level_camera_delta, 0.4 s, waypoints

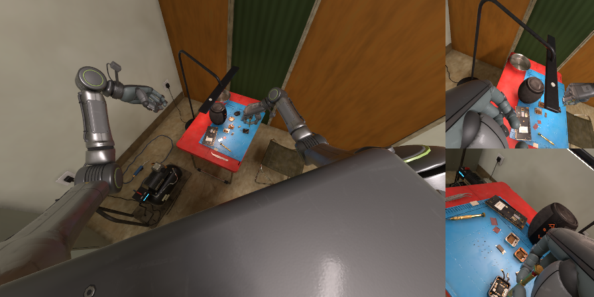R 169 728 626, 1 100 -1, -98 2 19, 0, tips 21 43 128, 22 64 130, 8 54 74, -12 52 66, -26 50 60. L -252 463 486, 74 59 -31, -7 -38 -92, 10, tips 21 -36 128, 21 -76 130, 7 -52 88, -12 -48 79, -25 -47 71. Camera 804, 0 85 52, 100 0 0

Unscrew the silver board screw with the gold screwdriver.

R502499501501584500500t502510495i502490494m500499501r501500500l501500500 L500500500500500500501t500500500i500500500m500500500r500500500l500500500
